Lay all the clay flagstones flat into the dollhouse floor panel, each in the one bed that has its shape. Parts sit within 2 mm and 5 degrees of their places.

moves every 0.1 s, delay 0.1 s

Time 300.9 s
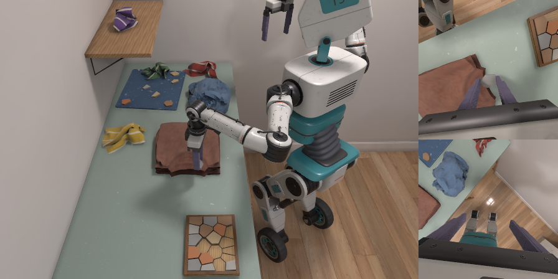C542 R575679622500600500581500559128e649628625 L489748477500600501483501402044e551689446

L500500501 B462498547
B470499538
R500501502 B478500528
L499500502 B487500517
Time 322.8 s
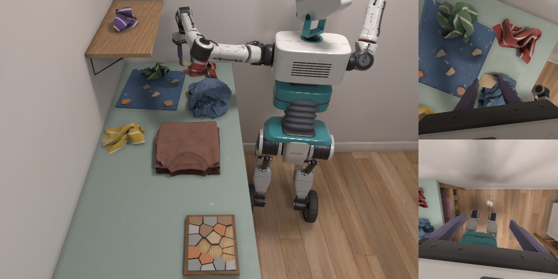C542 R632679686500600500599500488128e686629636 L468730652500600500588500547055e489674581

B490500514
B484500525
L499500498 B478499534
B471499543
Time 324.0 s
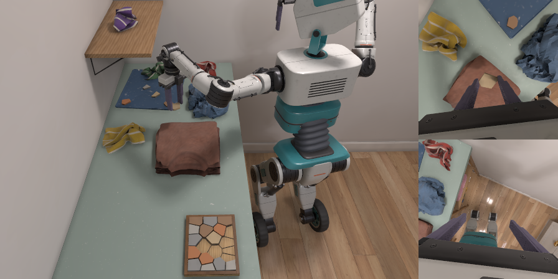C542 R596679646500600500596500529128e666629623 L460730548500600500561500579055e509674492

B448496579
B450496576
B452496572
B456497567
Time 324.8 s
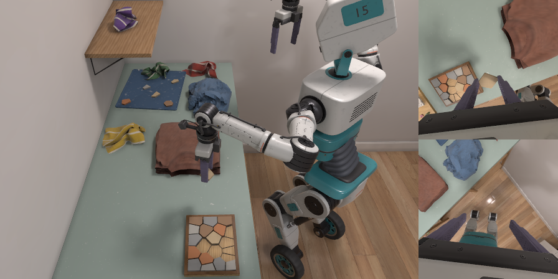C542 R580679594500600500575500566128e653629602 L498730448500600500522500597055e566674417

L499500502 B482500528
B488500519
R500500502
L499500501
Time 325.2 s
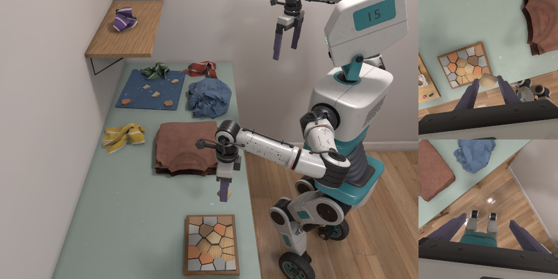C542 R580679582500600500568500573128e652629597 L511730429500600500513500599055e581674405

hold
R500501500
hold
hold
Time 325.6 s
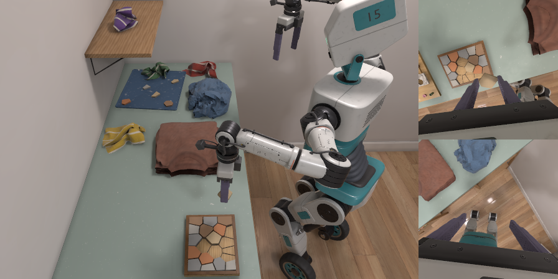C542 R580679583500600500568500573128e652629597 L511730430500600500513500599055e581673405

L500500500500501500500
hold
L500500500500500500500
hold
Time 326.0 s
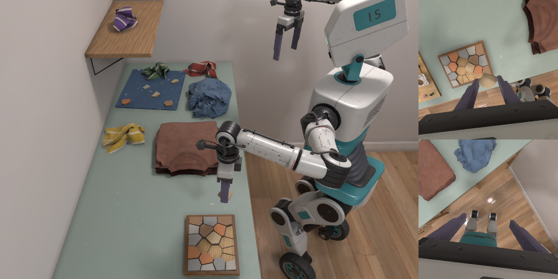C542 R580679582500600500568500573128e652629597 L511730429500600500514500599055e581674405

L500500500
L497503495
L492508488
L487513481
L483517474
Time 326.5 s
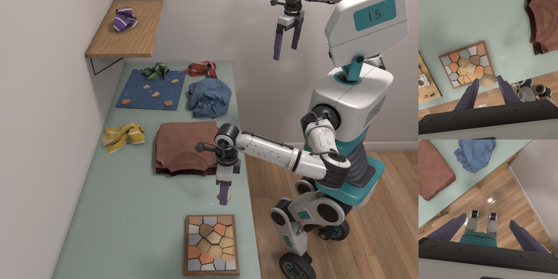C542 R580679582500600500568500573128e652629597 L509731427500600500514500599055e580674405

L478522468
L475527464499499501500
L476530464
L478532467499499501500
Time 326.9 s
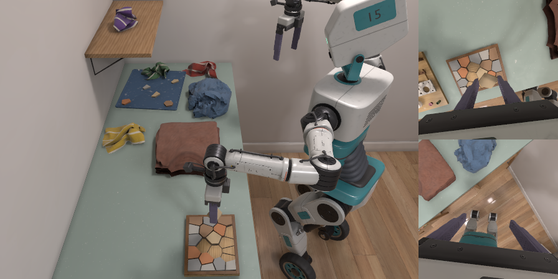C542 R580679582500600500568500573128e652629597 L500741414500600501513499599055e575677405

L483532475
L489531484
L494526492
L498521497
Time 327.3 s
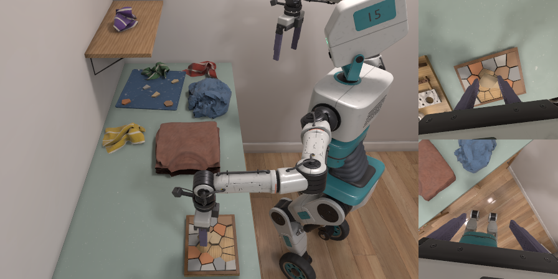C542 R580679582500600500568500573128e652629597 L493755403500600500512500599055e568682406

L500514498
L500508500
L499504500
L500502500
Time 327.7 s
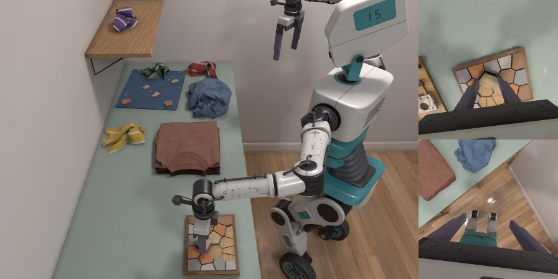C542 R580679582500600500568500573128e652629597 L492761402499600500512500599055e567683406

hold
hold
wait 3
L500502501500499500500
L500503501
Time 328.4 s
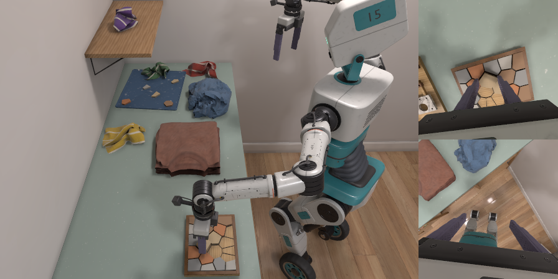C542 R580679582500600500568500573128e652629597 L492762402499600500512500599055e567683406

L500504501
L500505500
hold
L499502500
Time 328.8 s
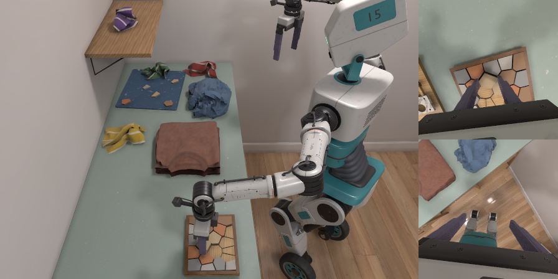C542 R580679582500600500568500573128e652629597 L492764402500600500512500599055e567683406

hold
hold
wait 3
L501500500500500500510
L501500500500500500506
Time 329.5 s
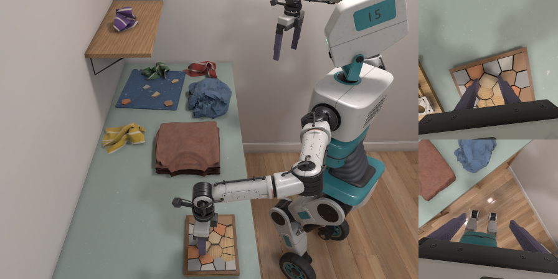C542 R580679582500600500568500573128e652629597 L492764402499600500512500599055e566684406

L500500500
hold
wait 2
L500499500
L500497500
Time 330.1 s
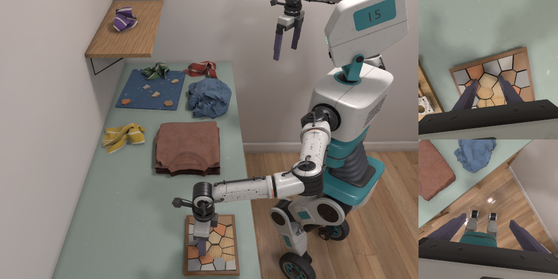C542 R580679582500600500568500573128e652629597 L492764402499600500512500599061e567683406

L500497500500500500469
L500498500
hold
hold
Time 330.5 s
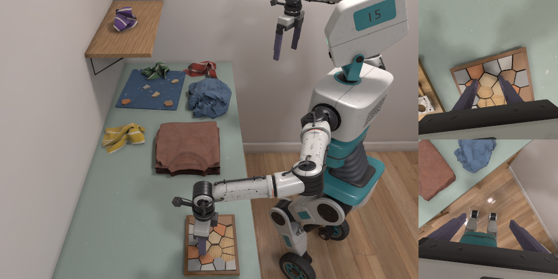C542 R580679582500600500568500573128e652629597 L492763402499600500512500599061e567683406

hold
hold
L500501500
L500502500
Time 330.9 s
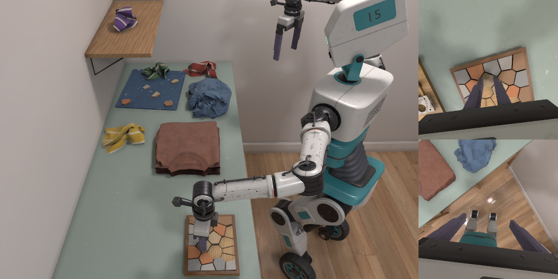C542 R580679582500600500568500573128e652629597 L492763402499600500512500599030e567683406

L500503500
L500503500
L500502500
L500501500
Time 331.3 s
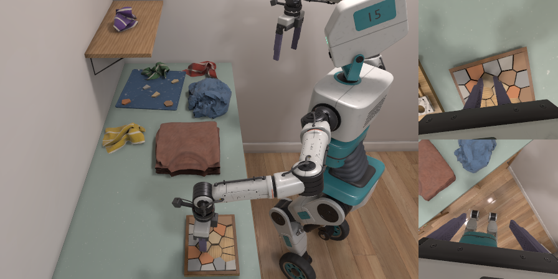C542 R580679582500600500568500573128e652629597 L492764402499600500512500599030e567683406

hold
hold
L500491502
L500480505500499500540
L499472515500499500540
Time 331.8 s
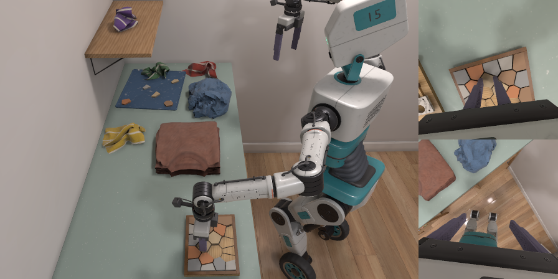C542 R580679582500600500568500573128e652629597 L492763402500600500512500599030e567683406

L497469527500498499540
L495469539500497499540
L494472548500496500538
L493474552501496500500
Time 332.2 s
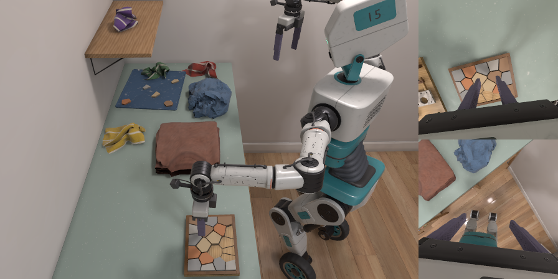C542 R580679582500600500568500573128e652629597 L491750413500600500509500600056e566680407

L493476554501496499500
L493478555501496499500e475508510
L493479554500496500500e472512512
L493480552501497500500e469515515
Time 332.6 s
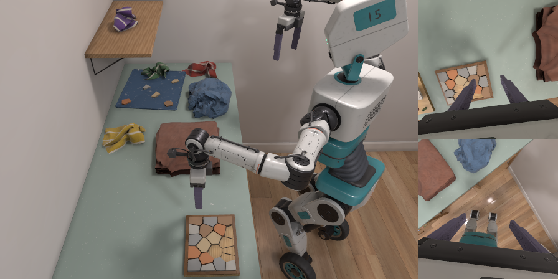C542 R580679582500600500568500573128e652629597 L488739437500600500502500600072e558681411

L494482549501497500500
L495485542
L496488534500498499500
L497491525
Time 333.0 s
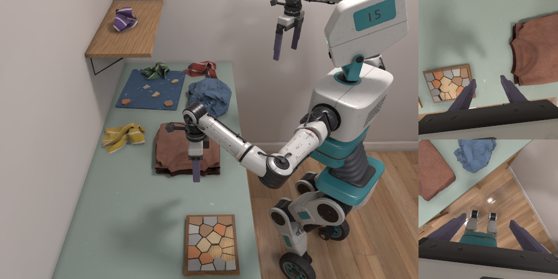C542 R580679582500600500568500573128e652629597 L485731458500600500498500600072e544688418

L497494517
L499497509
L500499503
hold
